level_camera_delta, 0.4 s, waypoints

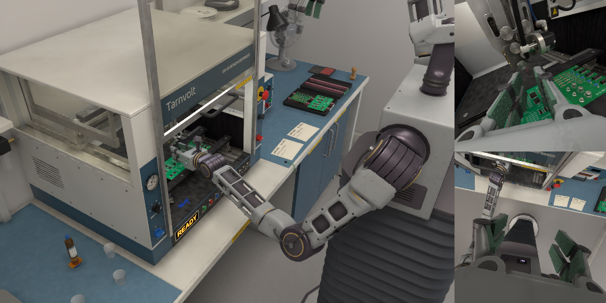R 232 391 1257, -6 100 3, 63 1 78, 89. L -193 919 1305, -61 25 75, 77 0 63, 25. Camera 1117, 0 58 82, 100 1 0

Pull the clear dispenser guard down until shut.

R466552471510537529457 L547486436500501499504
